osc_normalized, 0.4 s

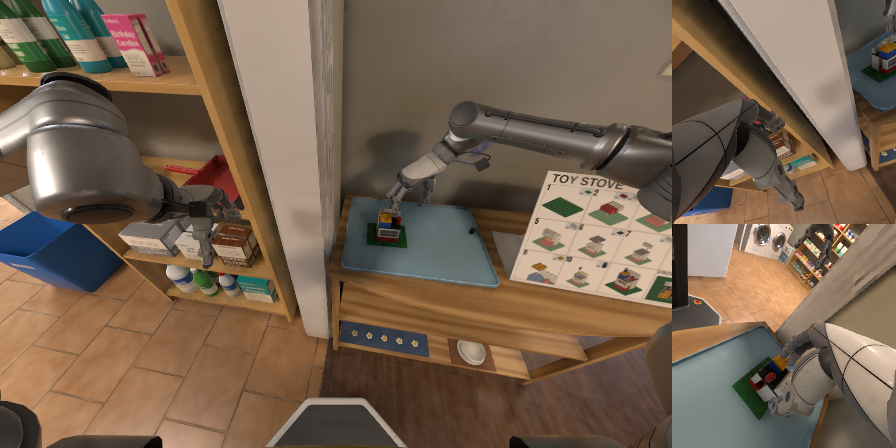R 627 -209 143, 1 1 -100, -20 98 0, 63, tips 12 12 134, 25 94 135, 7 89 135, -11 43 72. L 432 225 230, 0 0 -100, -100 0 0, 104, tips 9 10 133, 25 -112 135, 6 -113 135, -11 -113 131. Base. Camera 136 0 563, 70 0 -71, 0 -100 0

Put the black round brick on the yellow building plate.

[0.030, -0.370, -0.047, -0.001, 0.011, 0.638, 0.34, 0.007, 0.071, -0.001, 0.000, -0.092, 0.000, 0.000, -0.051, 0.001, 0.000, 0.000, 0.000, 0.000, 0.000, 0.000, 0.000, 0.000, 0.000, -1.00, 0.000, 0.000, 0.000, 0.000, 0.000, 0.000, 0.000, 0.000, 0.000, 0.000, 0.000, 0.000, 0.000, 0.000, 0.000]
